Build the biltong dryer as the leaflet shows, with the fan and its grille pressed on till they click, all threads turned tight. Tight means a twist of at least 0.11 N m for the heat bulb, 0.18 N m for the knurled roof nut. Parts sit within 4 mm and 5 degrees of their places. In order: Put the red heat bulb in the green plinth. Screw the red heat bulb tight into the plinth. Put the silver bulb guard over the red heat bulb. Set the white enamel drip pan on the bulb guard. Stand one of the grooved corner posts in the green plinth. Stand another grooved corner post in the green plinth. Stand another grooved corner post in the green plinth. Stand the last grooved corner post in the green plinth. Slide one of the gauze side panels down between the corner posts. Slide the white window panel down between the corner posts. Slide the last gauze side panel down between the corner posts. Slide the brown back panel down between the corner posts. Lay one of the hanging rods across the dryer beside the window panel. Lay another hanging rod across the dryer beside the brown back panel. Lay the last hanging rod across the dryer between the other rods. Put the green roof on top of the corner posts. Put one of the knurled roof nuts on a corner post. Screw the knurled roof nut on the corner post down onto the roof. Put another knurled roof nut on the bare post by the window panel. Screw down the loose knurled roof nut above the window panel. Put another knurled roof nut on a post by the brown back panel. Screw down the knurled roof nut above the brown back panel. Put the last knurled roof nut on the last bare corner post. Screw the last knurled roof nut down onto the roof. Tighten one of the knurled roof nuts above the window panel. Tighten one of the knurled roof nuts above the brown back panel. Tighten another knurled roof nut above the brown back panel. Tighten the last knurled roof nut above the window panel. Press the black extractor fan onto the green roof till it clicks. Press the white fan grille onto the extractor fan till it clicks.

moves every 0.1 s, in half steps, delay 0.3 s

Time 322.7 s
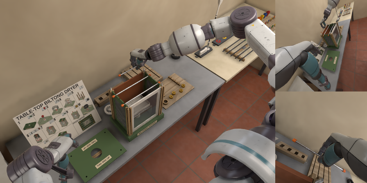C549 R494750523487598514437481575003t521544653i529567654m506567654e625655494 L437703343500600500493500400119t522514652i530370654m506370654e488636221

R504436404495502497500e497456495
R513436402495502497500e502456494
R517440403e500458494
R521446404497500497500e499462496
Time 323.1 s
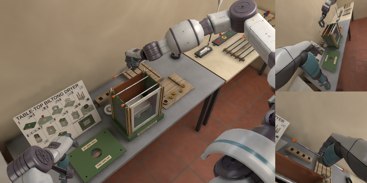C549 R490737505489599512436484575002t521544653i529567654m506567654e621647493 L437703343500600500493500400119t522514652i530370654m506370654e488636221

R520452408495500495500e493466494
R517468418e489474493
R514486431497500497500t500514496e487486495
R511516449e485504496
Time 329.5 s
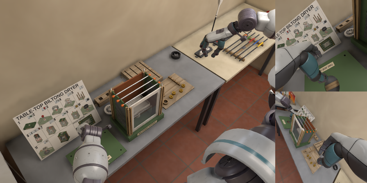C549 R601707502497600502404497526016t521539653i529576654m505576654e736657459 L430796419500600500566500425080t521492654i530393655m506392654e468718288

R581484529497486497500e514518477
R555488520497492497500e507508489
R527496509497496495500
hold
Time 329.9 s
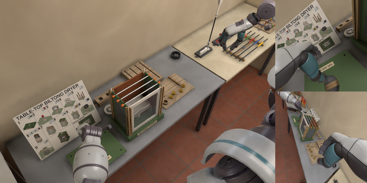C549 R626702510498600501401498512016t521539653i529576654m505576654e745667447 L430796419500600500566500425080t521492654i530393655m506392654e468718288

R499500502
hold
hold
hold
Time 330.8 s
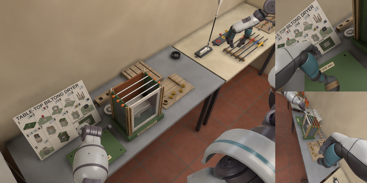C549 R634700512500600499400500508016t521539653i529576654m505576654e746668446 L430797419499600500566500425080t521492654i530393655m506392654e468718288

L500542500
L500518500
hold
L501500498
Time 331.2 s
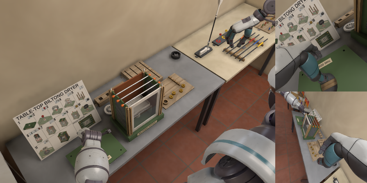C549 R634701512500600499400500508016t521539653i529576654m505576654e746668446 L429808418501600499566499425080t521492654i530393655m506392654e470722291

L502502501
R500500500
hold
Lt500499500i500501500m500502500
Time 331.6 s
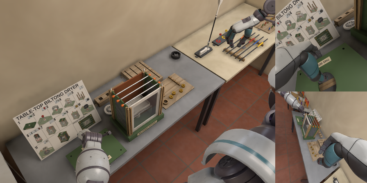C549 R634700512500600499400500508016t521539653i529576654m505576654e746668446 L429810418501600500566499425080t521492654i530393655m506392654e471723291

Lt500495500i500504500m500505500
hold
Li500504500m500505500
Lt500497500i500505500m500505500
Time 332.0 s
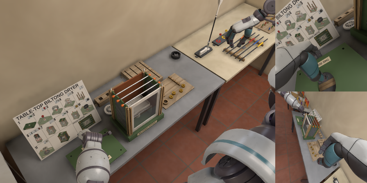C549 R634700512500600499400500508016t521539653i529576654m505576654e746668446 L429811419501600500566499425078t521492654i530393655m506393654e471723291

Lt500497500i500505500m500505500
Lt500497500i500505500m500499500
Lt500496500i500502500m500501500
Lt501485499i500509499m500505499
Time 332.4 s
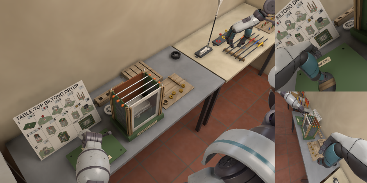C549 R634700512500600499400500508016t521539653i529576654m505576654e746668446 L429811419501600500566499425068t521487654i530399655m506399654e471723291

Lt502474496i500516498m500510498
Lt502471495i500519497m500510498
Lt502469495i500521497m500512498
R498500499
R486502496
R471504492502504501500 L500498500
R444506483501506502500 L500496500
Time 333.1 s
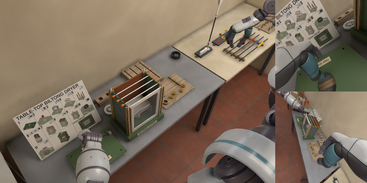C549 R634700512500600499400500508016t521539653i529576654m505576654e746668446 L429811419500600500566499425064t522484653i530401655m506400654e471724291

R421508477501510502500 L500488500
R398510471501512504500 L498474499
R384512468501514504500 L498458499
R375512465502514507500 L498438501
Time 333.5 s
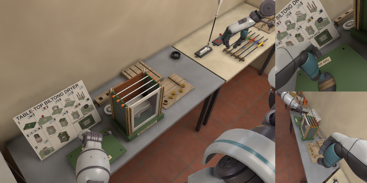C549 R626701510499600500401499511016t521539653i529576654m505576654e745666448 L429810419500600500566499425064t522485653i530401655m506401654e471723291

R373512465502516507500 L500418500e479462486
R373512465502516507500 L500400500e475454483
R377512464502514507500 L500390500e475454485
R388512469502512507500e424450561 L500388500e476456488
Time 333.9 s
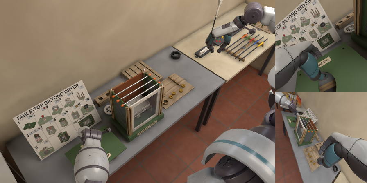C549 R602704504497600501402497520016t521539653i529576654m505576654e737658458 L429801419500600500566500425064t522485653i530401655m506401654e470721289

R406510473501512504500 L499386502e478456490
R432504482503510505500 L499384502e479454493
R456504486 L500384500e481456495
R481502493 L503384503e482458499
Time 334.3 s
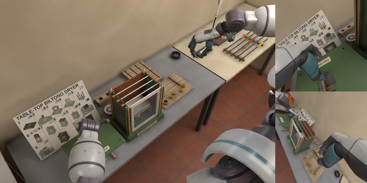C549 R578706497494600502405493529016t521539653i529576654m505576654e722648472 L429779418500600500566500425064t522485653i530401655m506401654e465712286

R494500498499502502500 L507384506e482462506
L512386511e482466512
L518392519e484472523
L527400532e484478537
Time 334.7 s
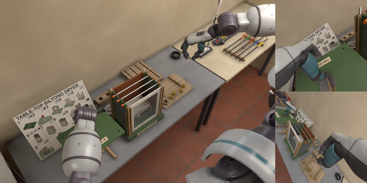C549 R570707495492600503406492532016t521539653i529576654m505576654e713643477 L429756419500600500566500425064t522485653i530401655m506401654e461703284

L536406543e485484550
L548424554e487494565
L559436565e491500576
L567454575498502499500e496506586
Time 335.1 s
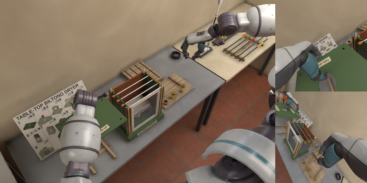C549 R570707495492600502406491533016t521539653i529576654m505576654e713643477 L434735423500600500566500425064t522485653i530401655m506401654e458697288

L572468579e501510591
L574484581e506514595
L576492582e511514594
L578498582500502500500e515514595
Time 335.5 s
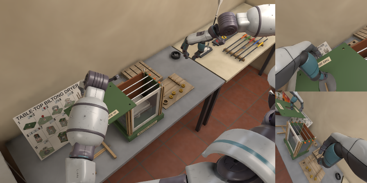C549 R570707495492600502406492533016t521539653i529576654m505576654e713643477 L446724437500600500566500425064t522485653i530401655m506401654e456697302

L578500582e519514594
L578502582e523514595
L577502584498502499500e527510596
L576502582e528506592
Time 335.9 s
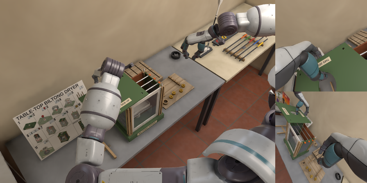C549 R570707495492600502406492533016t521539653i529576654m505576654e713643477 L461722453500600500565500424063t522485653i530401655m506401654e458700322

L571504576500502500500e529506586
L563506566e529506572
L552508555
L537512541
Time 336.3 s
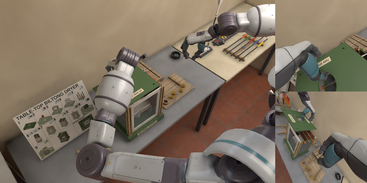C549 R570707495492600502406492533016t521539653i529576654m505576654e713643477 L476723470500600499565499424063t522485653i530401655m506401654e463702341

L524524525
L513530512
L505526505
L500518500
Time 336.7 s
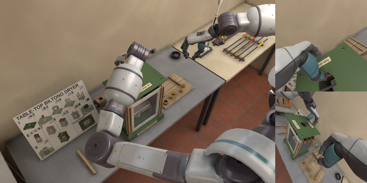C549 R570707495492600502406492533016t521539653i529576654m505576654e713643477 L486726481500600500564500423063t522485653i530401655m506401654e469703354

L500510500
L500504500
hold
hold
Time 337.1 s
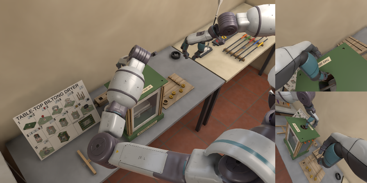C549 R570707495492600502406491533016t521539653i529576654m505576654e713643477 L487731482500600500564500423063t522485653i530401655m506401654e471706355

Lt501469495i499520497m501511498
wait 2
L502500499498502499500
L502504499
L502506501497502497500
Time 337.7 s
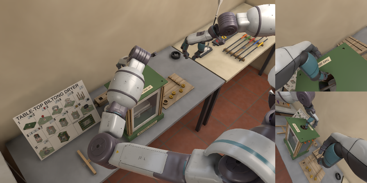C549 R570707495492600502406491533016t521539653i529576654m505576654e713643477 L487731482500600500564500423064t521485653i530401655m506401654e471707354

L502508501
L502508501
L501510498498500499500
L500510500
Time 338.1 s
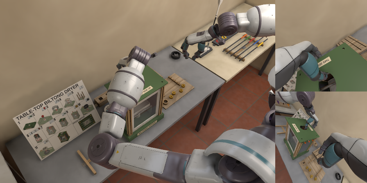C549 R570707495492600502406491533016t521539653i529576654m505576654e713643477 L487733482501600499563498423064t521485653i530401655m506401654e471707354

L500508500
L500508500
L500508500
L500510500
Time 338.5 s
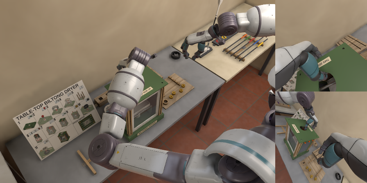C549 R570707495492600502406491533016t521539653i529576654m505576654e713643477 L487735482501600498563498423064t521485653i530401655m506401654e471708354

L501510498
L501510498
L500508500
L500510500
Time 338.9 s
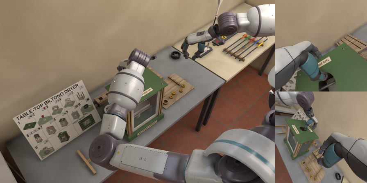C549 R570707495492600502406491533016t521539653i529576654m505576654e713643477 L487737482501600498563498423064t521485653i530401655m506401654e472709354

L500510500
L500510500e497498497
L500508500
L501508498
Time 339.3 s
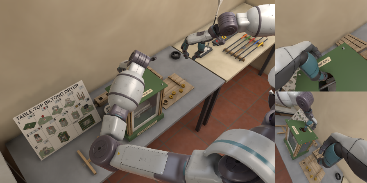C549 R570707495492600502406491533016t521539653i529576654m505576654e713643477 L487739482501600498563498423064t521485653i530401655m506401654e472710354

L500498500
hold
hold
hold
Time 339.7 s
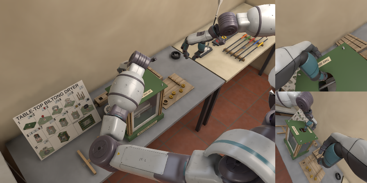C549 R570707495492600502406491533016t521539653i529576654m505576654e713643477 L487740482501600499563498423063t521485653i530401655m506401654e472709353

hold
hold
Ri500501500
Rt500496501i500507502m500497498
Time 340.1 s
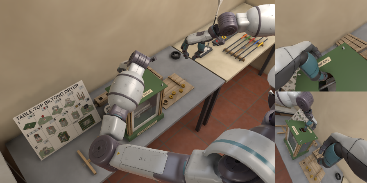C549 R570707495492600502406492533016t521539653i529576654m505576654e713643477 L487740482501600498563498423064t521485653i530401655m506401654e472709354

Rt499481503i498524504m501484485
Rt500462502i495540502m502476462
Rt500455498i493543497m503482449
Rt501465496i494529495m502494461
Ri497514496m501500480
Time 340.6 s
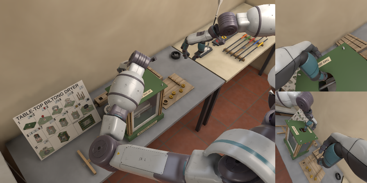C549 R570707495492600502406491533024t521534654i529585657m506571650e713643477 L487740482501600498563498423064t521485653i530401655m506401654e472709354

hold
Rm500501495
hold
R500502500t500505501i500499500 L501500498500500500500t501475497i500516498m500509499
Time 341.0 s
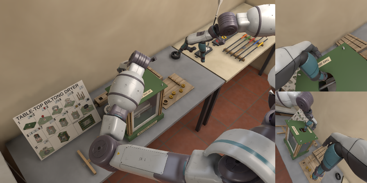C549 R570707495492600502406491533082t521488652i522628653m509553598e713643477 L487740482501600498563498423064t521485653i530401655m506401654e472709353

R499512504t500509501i500496501 Lt500490499i500506499m500504499
R498528508500502500500t500511501i500493502 Lt500501500i500499500m500499500
R495554517499506498500t500511500i500491501
R493576525499508498500t500511500i500489501 Li500499500m500499500
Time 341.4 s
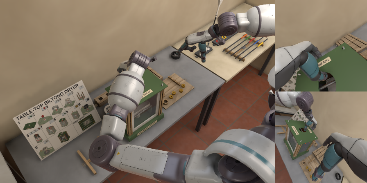C549 R570707495492600502406491533084t521488652i522629653m509554593e713643477 L487740482501600499563498423064t521485653i530401655m506401654e472709353

R491600533499508498500t500511500i500489500e468510521 Lt499500500m500499500
R490614537501510498500t500511500i500490500e459512524 Lt500502500i500498500m500497500
R489622541501510498500t500511500i500490500 L500486500t500505500i500494500m500494500
R489624541501510498500t500511500i500489500 L500466500m500495500
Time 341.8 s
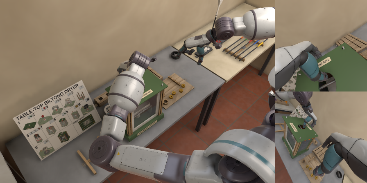C549 R569717498493600502407493536064t522502653i522618655m509554593e710644479 L487740481501600499563498423068t521487653i530399655m506399654e472710353

R489626541499510498500t500510500i500489500 L499442502t500502500i500497500
R489626541499512498500t500509500i500489500e441536528 L500432500
R489626541501512498500t500508500i500489500e440540526 L495442486500504500500t500499500
R487626540501512498500t500508500i501489500e438550523 L490464468500506500500
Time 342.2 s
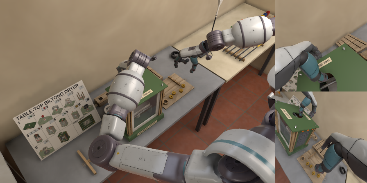C549 R567741506495600501410495542044t522515653i522605655m509554593e701648484 L487737481501600498563498423077t521491654i530394655m506394654e471709354

R487626540501510498500t500501500i500497500e439560521 L477480438500510500500
R487624540501510496500t500510498i501489498m500500497e442564518 L467482413501512498500
R490610537501510498500t500499500i500498500m500501500e447562511 L455480387501516498500
R490592530502510499500t500502500i500498500m500500501e457556507 L451474371499520498500
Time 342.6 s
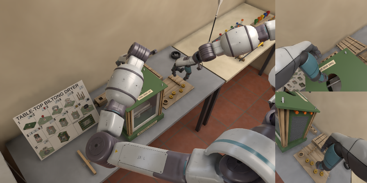C549 R565766514497600500413498549026t522526653i522591655m509554593e689656490 L487726479500600499562499421077t521491653i530394655m506393654e469704353

R494566523t501507499i501493499m500500499e468544502 L449472363498522499500
R496548514500504500500t500499500i500501500m500500501 L450476361499522498500
R496520509t500503500i500497500m499500500 L450474361501522498500
R499508504t499496501i499505501m500500501 L450474361501520498500e485452337
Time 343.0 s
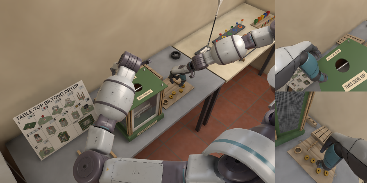C549 R563789522500600499416500555021t522529653i523586654m509554592e677667493 L479721458500600499553499415077t521491654i530394655m506393654e461702331

L450478361499520498500e495444337
L449474363499522498500e505434338
L449472363501522498500
L449476363501522498500
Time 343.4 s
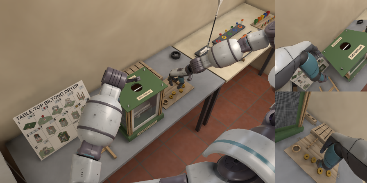C549 R562796523500600499417501556017t522532653i523584654m508554593e674672493 L469716431500600500539500408077t521491654i530394655m506393654e456695299

L447476362499520498500
L447474362499520498500
L450474361501520498500
L450472361501522498500
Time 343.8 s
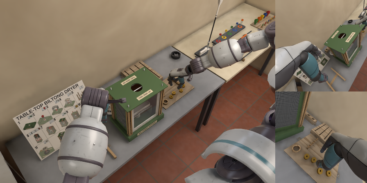C549 R562796523500600499417500556020t521530653i523586655m509554593e675672493 L459712403499600500525500403077t521491654i530394655m506393654e459681266

L448472360501522498500
L447474364501520498500e577382411
L450476373501518498500e569408433
L456478389500516500500e559436449
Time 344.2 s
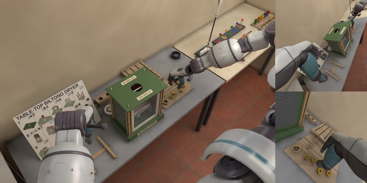C549 R562795523499600499417500556020t521530653i522586655m509554593e675672493 L449706375499600500510500400077t521491654i530394655m506393654e471658238

L466486415498512499500
L478490443498508499500
L487494470
hold
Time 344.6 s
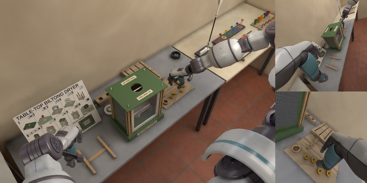C549 R562795523500600499417500556020t521530653i522586655m509554593e675672493 L440701350499600501496501400077t521491654i530394655m506393654e485638224

hold
L499500502500502500500
R500500500
hold
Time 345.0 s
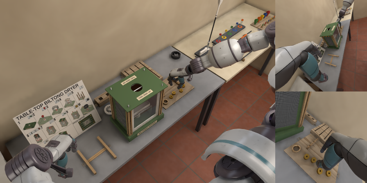C549 R562795523500600499417500556020t521530653i522586655m509554593e675672493 L437700343500600500493500400077t521491654i530394655m506393654e489635221

hold
R499516498502500499500
R498534493
R496556491
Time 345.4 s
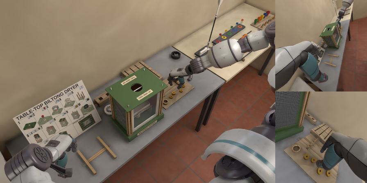C549 R562795523500600499417500556020t521530653i522586655m509554593e675672493 L437700343500600500492500400077t521491654i530394655m506393654e488635221

R495560495
R497556495
R499540498502500501500
R501522498
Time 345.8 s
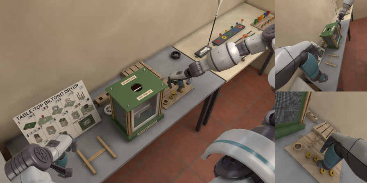C549 R562803522500600500417500556020t521530653i522586655m509554593e673676493 L437700343500600500492500400077t521491654i530394655m506393654e488635221

L501500498
hold
hold
hold
